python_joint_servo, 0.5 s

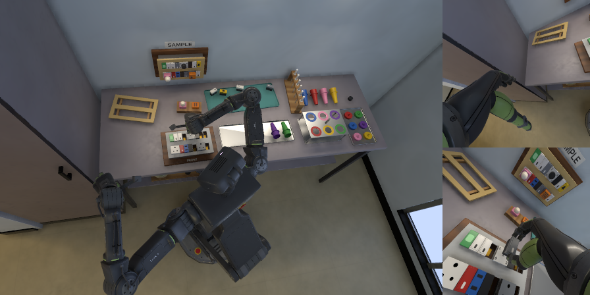R joints 123 29 -106 120 82 -93 116, 433 -110 136, 1 0 -100, 87 -49 1, 39, tips 15 19 124, 24 74 125, 5 74 125, -10 43 56, -22 42 50. L joints 34 116 11 118 116 -84 30, 302 358 305, 0 0 -100, -100 0 0, 96, tips 15 12 123, 21 -106 124, 4 -106 125, -13 -107 122, -28 -104 102. Torso joints 334. Base. Camera -131 301 1377, 26 -35 -90, -63 -77 11
right.servo_j([2.149, 0.511, -1.848, 2.090, 1.429, -1.629, 2.018])
right.gripper.move(0.039)
right.move_thumb(0.015, 0.019, 0.124)
right.move_index(0.024, 0.074, 0.125)
right.move_middle(0.005, 0.074, 0.125)
right.move_ring(-0.010, 0.043, 0.056)
right.move_little(-0.022, 0.042, 0.050)
left.servo_j([0.601, 2.024, 0.184, 2.068, 2.031, -1.469, 0.526])
left.gripper.move(0.096)
left.move_thumb(0.015, 0.012, 0.123)
left.move_index(0.021, -0.106, 0.124)
left.move_middle(0.004, -0.106, 0.125)
left.move_ring(-0.013, -0.107, 0.122)
left.move_little(-0.028, -0.104, 0.102)
torso.move(0.334)
base.move(0.000, 0.000, 0.000)

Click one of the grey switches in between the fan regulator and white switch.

right.servo_j([2.091, 0.418, -1.858, 2.071, 1.387, -1.610, 2.090])
right.gripper.move(0.025)
right.move_thumb(0.020, 0.065, 0.105)
right.move_index(0.021, 0.049, 0.117)
right.move_middle(0.005, 0.050, 0.116)
right.move_ring(-0.011, 0.043, 0.055)
left.servo_j([0.600, 2.024, 0.185, 2.068, 2.032, -1.468, 0.527])
